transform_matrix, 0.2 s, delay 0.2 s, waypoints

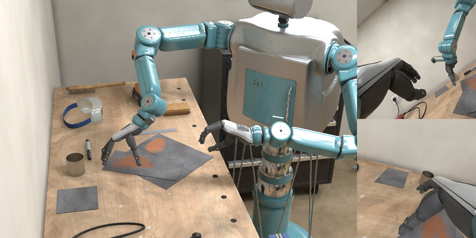R 619 -293 935, 37 23 -90, 49 -87 -3, 96, tips 15 -12 123, 21 106 124, 4 106 126. L 517 -17 1053, 48 -65 -59, -42 42 -80, 30, tips 15 -24 125, 21 -69 125, 4 -69 126. Camera 1736 732 1908, -72 -51 -47, -57 82 0
right matrix: 0.791 0.490 0.366 0.619 0.433 -0.871 0.232 -0.293 0.433 -0.025 -0.901 0.935; gripper: 0.096; thumb: 0.015 -0.012 0.123; index: 0.021 0.106 0.124; middle: 0.004 0.106 0.126
left matrix: -0.770 -0.419 0.480 0.517 -0.634 0.422 -0.648 -0.017 0.069 -0.804 -0.591 1.053; gripper: 0.030; thumb: 0.015 -0.024 0.125; index: 0.021 -0.069 0.125; middle: 0.004 -0.069 0.126

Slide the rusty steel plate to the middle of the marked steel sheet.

right matrix: 0.788 0.490 0.374 0.624 0.433 -0.872 0.229 -0.294 0.438 -0.019 -0.899 0.927; middle: 0.004 0.106 0.125
left matrix: -0.771 -0.419 0.480 0.517 -0.633 0.422 -0.649 -0.017 0.069 -0.804 -0.591 1.053; gripper: 0.031; thumb: 0.015 -0.024 0.124
